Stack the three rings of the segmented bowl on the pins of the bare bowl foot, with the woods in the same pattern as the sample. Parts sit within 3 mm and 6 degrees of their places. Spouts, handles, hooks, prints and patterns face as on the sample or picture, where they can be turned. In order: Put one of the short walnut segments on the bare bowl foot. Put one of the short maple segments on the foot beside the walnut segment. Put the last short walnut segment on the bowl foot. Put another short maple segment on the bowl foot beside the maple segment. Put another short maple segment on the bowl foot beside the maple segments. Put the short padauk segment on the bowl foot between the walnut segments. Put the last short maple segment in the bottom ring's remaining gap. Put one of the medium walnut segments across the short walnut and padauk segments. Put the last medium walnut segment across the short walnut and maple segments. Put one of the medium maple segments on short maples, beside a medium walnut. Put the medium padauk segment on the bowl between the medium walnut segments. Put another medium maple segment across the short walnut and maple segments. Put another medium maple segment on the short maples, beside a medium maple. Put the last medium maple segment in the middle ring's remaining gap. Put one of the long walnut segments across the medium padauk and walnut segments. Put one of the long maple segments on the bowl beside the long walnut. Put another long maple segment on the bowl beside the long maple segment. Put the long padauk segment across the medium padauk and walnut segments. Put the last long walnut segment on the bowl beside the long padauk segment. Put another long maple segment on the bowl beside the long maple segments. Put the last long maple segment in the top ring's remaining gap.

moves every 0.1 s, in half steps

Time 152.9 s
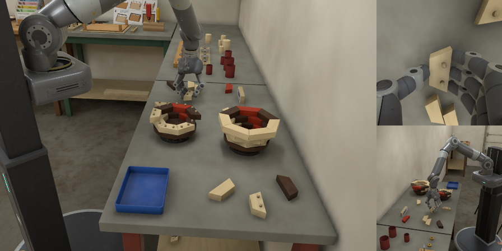C530 R505643574500600500405500532028t500474675i530525678m500525678r470525678e473510504

R501466446500558500500
R503472439501568501500
R501474438500570503500
R501476438499570501500
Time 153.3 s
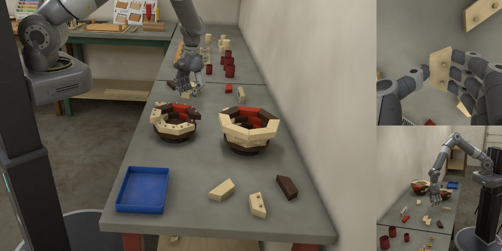C530 R505636561500600500432500573028t500474675i530525678m500525678r470525678e468501496

R503476439500570500500
R501476438500570500500
R500476436499570501500
R501476438499572501500
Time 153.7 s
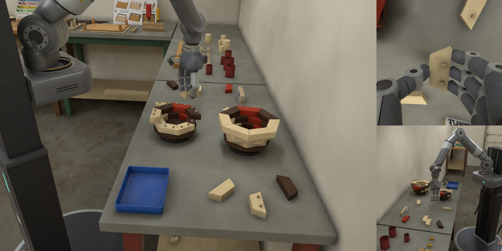C530 R506630547500600500480500598028t500474675i530525678m500525678r470525678e461492491

R503476439500570500500
R501476438500570500500
R500478436499570501500e472474477
R501478438499570501500
